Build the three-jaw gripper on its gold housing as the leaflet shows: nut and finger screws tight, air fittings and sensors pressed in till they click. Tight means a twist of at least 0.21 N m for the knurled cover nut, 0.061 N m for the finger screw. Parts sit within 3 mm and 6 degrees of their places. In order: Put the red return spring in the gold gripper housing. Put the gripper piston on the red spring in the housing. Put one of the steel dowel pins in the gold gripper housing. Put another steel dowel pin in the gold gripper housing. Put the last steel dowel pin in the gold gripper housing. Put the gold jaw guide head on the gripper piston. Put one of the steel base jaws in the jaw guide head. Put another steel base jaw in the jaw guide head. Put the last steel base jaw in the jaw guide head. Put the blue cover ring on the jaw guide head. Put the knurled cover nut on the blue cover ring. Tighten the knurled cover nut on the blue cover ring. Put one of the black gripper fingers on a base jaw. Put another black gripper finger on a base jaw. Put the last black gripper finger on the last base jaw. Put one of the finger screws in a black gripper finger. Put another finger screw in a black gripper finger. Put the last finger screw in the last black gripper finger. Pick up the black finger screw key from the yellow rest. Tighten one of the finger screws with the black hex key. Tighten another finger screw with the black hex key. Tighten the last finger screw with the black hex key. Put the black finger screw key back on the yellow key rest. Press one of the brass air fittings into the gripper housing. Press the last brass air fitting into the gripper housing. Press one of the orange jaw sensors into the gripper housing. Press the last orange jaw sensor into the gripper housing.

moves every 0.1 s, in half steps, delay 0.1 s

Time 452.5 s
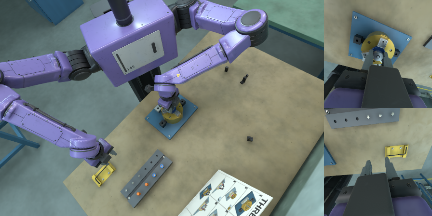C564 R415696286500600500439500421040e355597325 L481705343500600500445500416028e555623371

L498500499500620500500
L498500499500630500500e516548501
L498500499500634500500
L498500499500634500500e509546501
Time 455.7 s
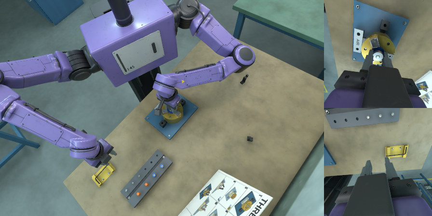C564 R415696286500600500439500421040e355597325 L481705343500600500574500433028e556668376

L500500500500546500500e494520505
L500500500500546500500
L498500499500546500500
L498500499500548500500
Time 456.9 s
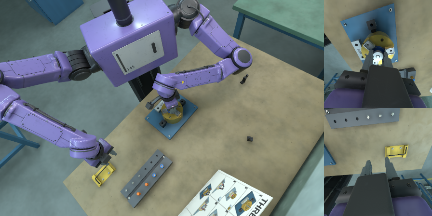C564 R415696286500600500439500421040e355597325 L481705343500600500538500407028e555671377

L500500500500530500500
L500500500500544500500
L500500500500550500500
L500500500500550500500e491520506
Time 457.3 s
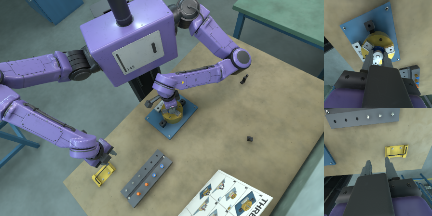C564 R415696286500600500439500421040e355598325 L481705343500600500526500403028e554673377

L500500500500548500500
L500500500500536500500
hold
hold
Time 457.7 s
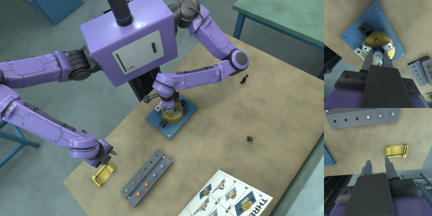C564 R415696286500600500439500421040e355597325 L481705343500600500498500400029e553676378

hold
L500500500500502500514
L500500500500502500511
hold
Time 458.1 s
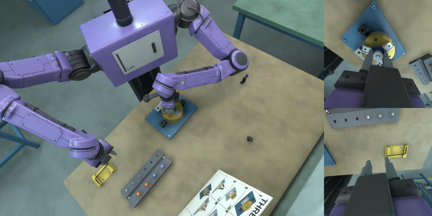C564 R415696286500600500439500421040e355597325 L481705343500600500497500400043e553676378

hold
hold
hold
L500484500500500500494
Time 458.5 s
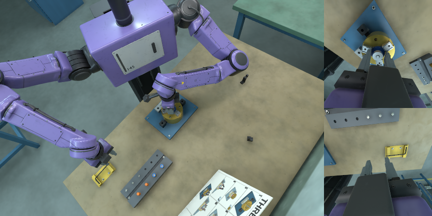C564 R415696286500600500439500421040e355597325 L481705343500600500496500400040e553676378

L504464498
L520442492500492500500
L543436484500480500500
L575454469500464500500e543456525
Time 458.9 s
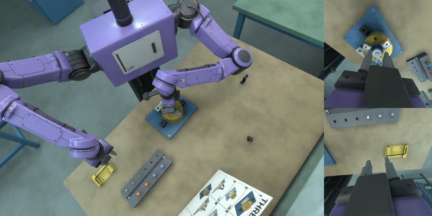C564 R415696286500600500439500421040e355597325 L484697342500600500501500400034e556668376

L602480458502454501500e547478547
L618500453502446501500e546496561
L622506450500444500500e540498559
L623508449499444497500e532494552
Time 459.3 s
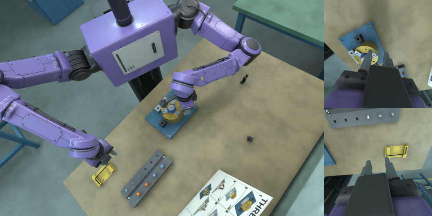C564 R415696286500600500439500421040e355598325 L503695334499600500531500405034e564665385

L620508449499444497500e525494544
L622508450501444498500e520496538
L622508450500444500500
L623510449498444499500
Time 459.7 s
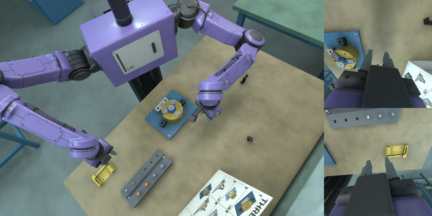C564 R415696286500600500439500421040e355597325 L522696326500600501559501419034e568665391

L623510449498444499500
L620508449498444499500
L620508449499444497500e507478497
L620508449499444497500e502480489
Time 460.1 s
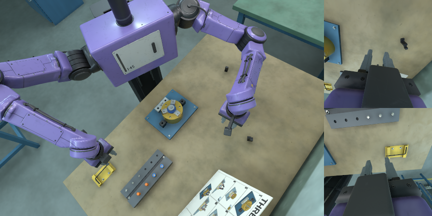C564 R415696286500600500439500421040e355597325 L547698316499600501585501448034e570662394

L616512451499446497500e496486481
L596532459498454499500e491504482
L569552470498466499500e487520486
L537560482e487526494
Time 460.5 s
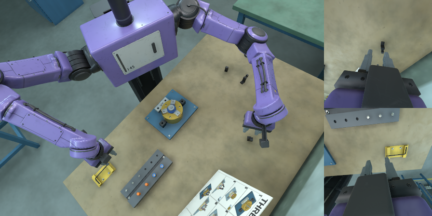C564 R415696286500600500439500421040e355598325 L564701309499600501596501473034e569661391

L516550491e491524499
L501532498
L497514501498500499500
hold
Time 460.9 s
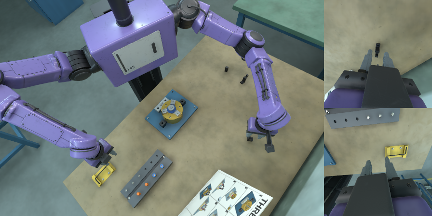C564 R415696286500600500439500421040e355598325 L567709308500600500598500478034e567665391

hold
hold
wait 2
L498510496500502500500
L497520493500504500500
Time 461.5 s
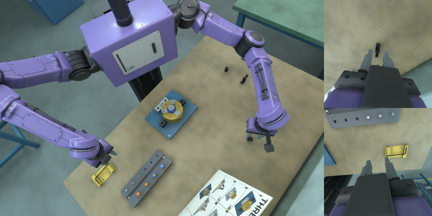C564 R415696286500600500439500421040e355598325 L567710307500600500597500478034e567665391

L497530493
L499532494
L498534499
L500534500
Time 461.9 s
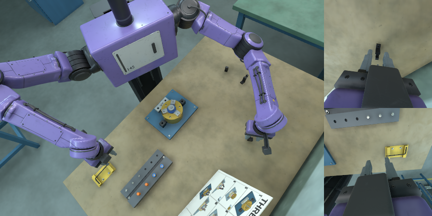C564 R415696286500600500439500421040e355598325 L566715306500600500597500476034e566666390

L499532502e493518503
L500526500
L500516500
hold
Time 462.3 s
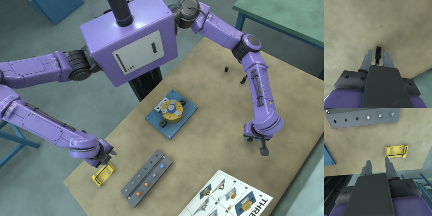C564 R415696286500600500439500421040e355598325 L566720306500600500597500476034e565669390

hold
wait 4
L500500500500500500474
hold
hold
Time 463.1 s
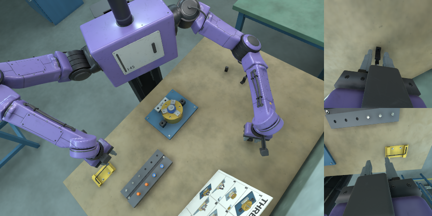C564 R415696286500600500439500421040e355598325 L566720306500600500597500476015e565669390

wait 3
L499492502
L496482502
L488464506
L474450513499500502500
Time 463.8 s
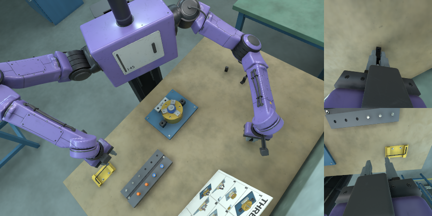C564 R415696286500600500439500421040e355598325 L566719307500600500597500476014e566668391

L449442528498500506500e517484524
L428444540497500508500e519488532
L406452552498500511500e520488538
L394460558498500511500e519488540
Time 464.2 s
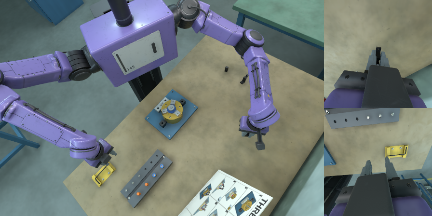C564 R415696286500600500439500421040e355597325 L559710310498600498597502476014e568666394

L386466563498500511500e517490536
L385468564496500512500e513492531
L385470564496500512500e510490524
L385468564496500512500e508492520
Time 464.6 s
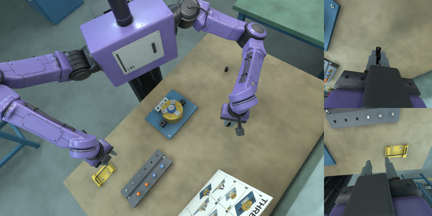C564 R415696286500600500439500421040e355598325 L537703322491599495597507476014e572664402

L384468563496500512500e505492511
L386468563496500512500e502494504
L385468561496500512500e501494496
L384468563496500512500e497496486
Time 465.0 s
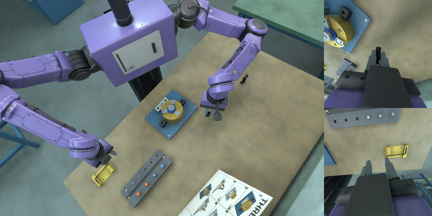C564 R415696286500600500439500421040e355597325 L517697333485599492596513476014e573662404

L384468563496500512500e494498477
L386470563496500512500e492502470
L395482557496500512500e487506466
L407500550498500511500e484516467
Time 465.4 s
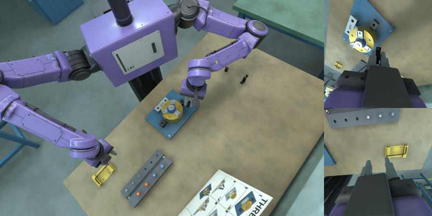C564 R415696286500600500439500421040e355597325 L499692343479597489595518476014e572662400

L431520537e484526477
L453534526499500504500
L476536513
L491528506499500502500
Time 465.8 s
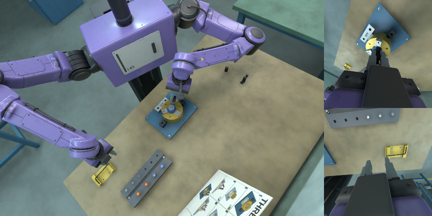C564 R415696286500600500439500421040e355597325 L484695350475596488595522476014e569667396

L499516502
hold
hold
hold
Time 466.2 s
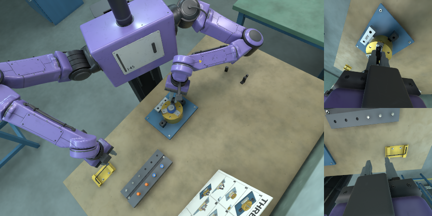C564 R415696286500600500439500421040e355597325 L484698351474596488594522476014e569668397

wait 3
L500502500
L500504500499500502500
L500506500
L500506500
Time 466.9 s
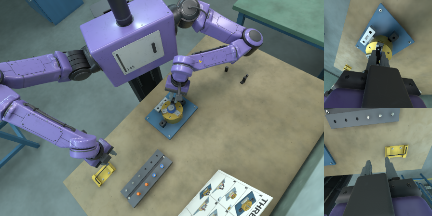C564 R415696286500600500439500421040e355597325 L484699351474596487594523476014e569669398

L502504501
L504504501
L503502502503500495500
L501502503506500487500
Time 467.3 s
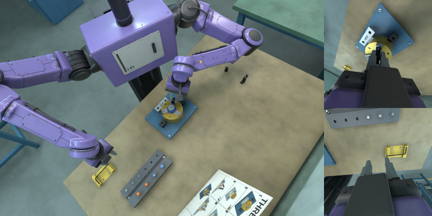C564 R415696286500600500439500421040e355597325 L484700351474596488594522476014e569669398

L497502501510500478500
L496504499511500474500e477474428
L496504499512500472500
L496504499513500475500
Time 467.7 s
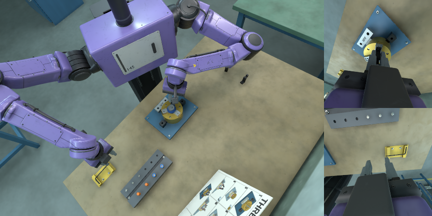C564 R415696286500600500439500421040e355597325 L484700351489599494597510477014e565664386

L497502498511500476500
L497502498509500484500
hold
L497500501
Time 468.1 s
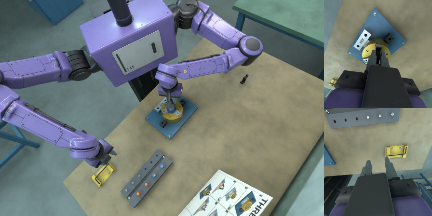C564 R415696286500600500439500421040e355597325 L483701350499600500597500477014e562659379

L499500502
hold
hold
L500500500500500500518
hold
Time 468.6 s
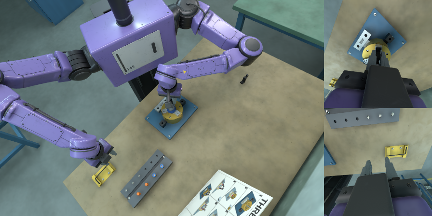C564 R415696286500600500439500421040e355597325 L483701350500600500597500477014e561659378

hold
hold
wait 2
L500486500
L500468500
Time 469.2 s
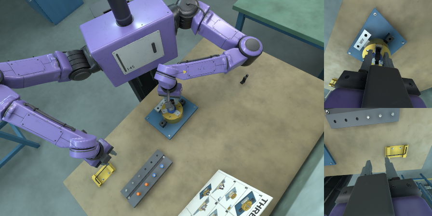C564 R415696286500600500439500421040e355597325 L483701350500600500597500477032e561659378

L501442498e505458489
L509428494500496500500e507448493
L533440474500488500500e515460510
L560468452500476500500e526478530
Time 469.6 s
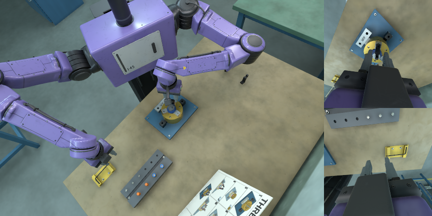C564 R415696286500600500439500421040e355597325 L484691350500600499598500478032e563651377

L580500436502470501500e529500542
L589520430500466500500e529518547
L592530430500466500500e520524541
L588538432500468500500e513526534
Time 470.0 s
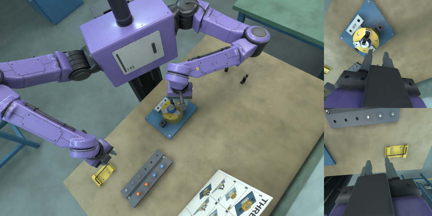C564 R415696286500600500439500421040e355597325 L498690338499600500600501497032e567652384

L574548442500472500500e507528525
L557554457498480499500e500534517
L535554473499488497500
L516544487498494499500
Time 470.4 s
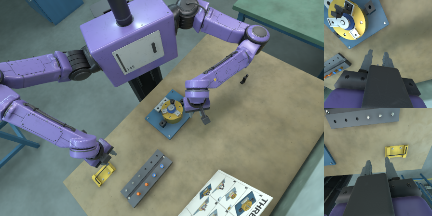C564 R415696286500600500439500421040e355598325 L510699329499600500599501513032e568658388

L505526496
L500512500
hold
hold
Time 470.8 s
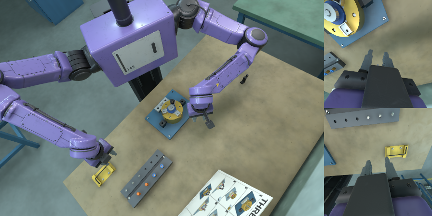C564 R415696286500600500439500421040e355598325 L511703328499600500599501514032e568660389

B499500501
B495500509
B488500523
R501498503 B480499540
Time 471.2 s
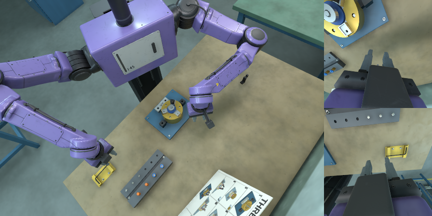C564 R416696286500600500440500420040e355598325 L512704329499600500599501515032e568660391

R503496507 B473499553
L503498507 B467498562
R502498504 B464498567
B465498568
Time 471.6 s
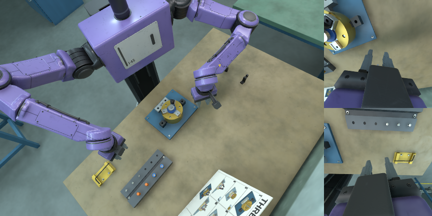C564 R430696293500600500452500412040e364597322 L518704349499600500596501530032e564660419

B467498562
B472499554
B479499541
R498502496 L499500497 B487500526
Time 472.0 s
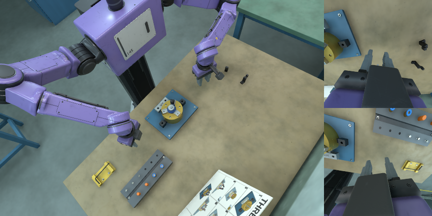C564 R445696307500600500471500404040e376597321 L521703379500600499588501548032e551660459

R499502494
R499502494 L499502494
hold
hold
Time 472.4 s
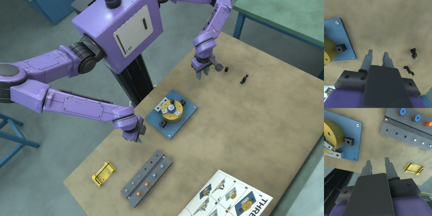C564 R447696308500600500474500403040e377597321 L520703383500600499586501551032e550660462

hold
L515498503500486500500 B500500500
L536496501500468500500
L567494498500440500500
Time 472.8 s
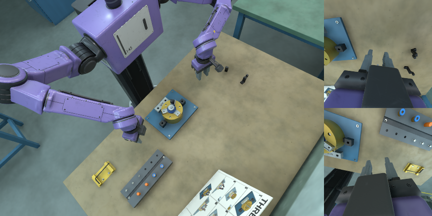C564 R447696308500600500474500403040e377597321 L522703383500600499584501554032e550659462

L590492499500420500500e506480523
L612490500500402500500e506478523
L623488502500392500500e505476521
L628488501500388500500e504476515
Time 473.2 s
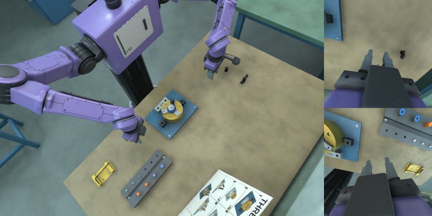C564 R447696308500600500474500403040e377598321 L538702383500600499547501588032e551655466

L628488501501386498500e504476505
L626490500501386498500e503478495
L624496500501390498500e502480489
L603516498500410500500e500494486
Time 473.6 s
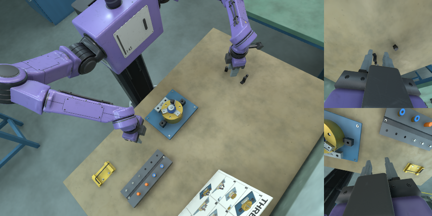C564 R447696308500600500474500403040e377597321 L561700383500600500478500597032e552651466

L578542500500432500500e499508484
L542552500498462499500e498520489
L519548501499484497500
L503530499
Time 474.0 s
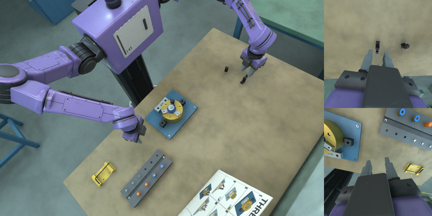C564 R447696308500600500474500403040e377597321 L574707383499600500442500581032e551653464

L498514499
hold
L498502499500500500500
hold
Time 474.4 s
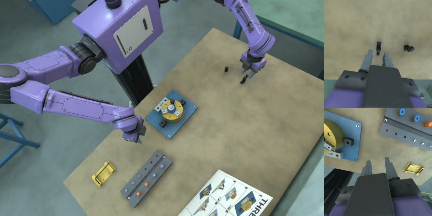C564 R447696308500600500474500403040e377597321 L574709383500600500442500581032e551654464

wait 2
L497512501500496500500
L496528502500492500500
L496540502
L499544502
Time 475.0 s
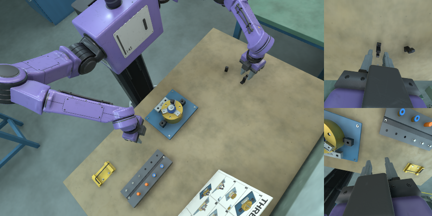C564 R447696308500600500474500403040e377597321 L574712383500600500439500580032e551655464

L499540502
L499536502
L500524500
hold
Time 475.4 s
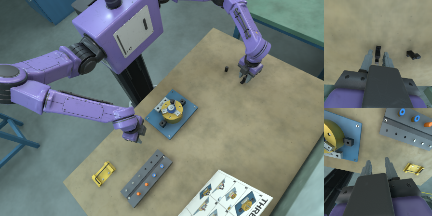C564 R447696308500600500474500403040e377597321 L574720383500600500439500579032e550657464

hold
hold
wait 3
L500500500500500500475
hold
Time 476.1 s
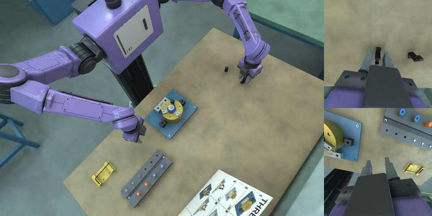C564 R447696308500600500474500403040e377597321 L574720383500600500439500579026e550657464

hold
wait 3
R485496494 L499490502e499506502
R469492488e459514506 L499484502e501500503
R460488487e426560490 L496478499e502496501
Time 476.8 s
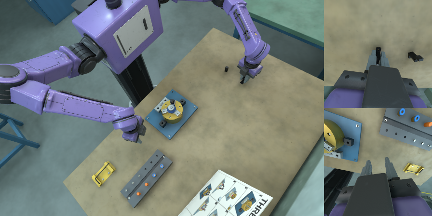C564 R446696308500600500474500403040e374598322 L574720383500600500439500579014e550657464

R465490491502498501500e406622471 L492480497
R470492491e400688462 L491480496
R471492485500500500500e418712475 L493482495
R469492481 L493482495
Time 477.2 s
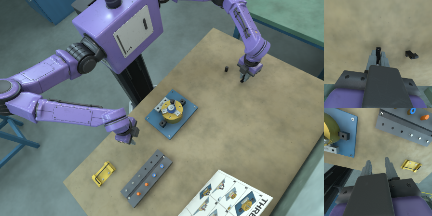C564 R440694306500600501475501403040e361616318 L573717383500600500439500579014e551657464

R470492484497502501500 L492482497
R467492487e479616517 L489480498499502497500
R450494480e480600530 L471470490499504497500
R428498470e468588546 L443456477499506494500
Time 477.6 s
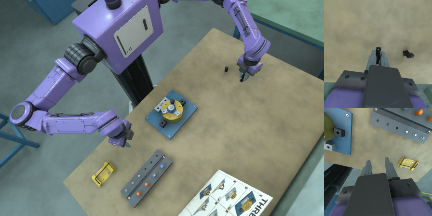C564 R436692303501600500474501403040e353647318 L571713382500600500439501579014e551655464

R432512472e467562545 L416450464499508494500
R452526481e476528532 L399454457498510492500
R478524492e488506514 L393460455498512492500
Re494498505 L393464455497512493500
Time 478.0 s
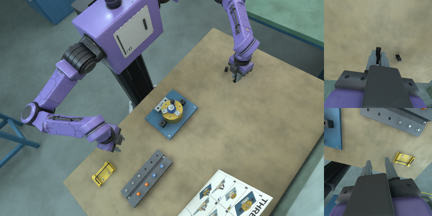C564 R425695299501600500474501403040e347660326 L556705376505600498444504582014e551651460

R500504500 L394464456497512493500
L391462457497512493500e493478444
L390460455497512493500e488478436
L389460453496512492500e485476434
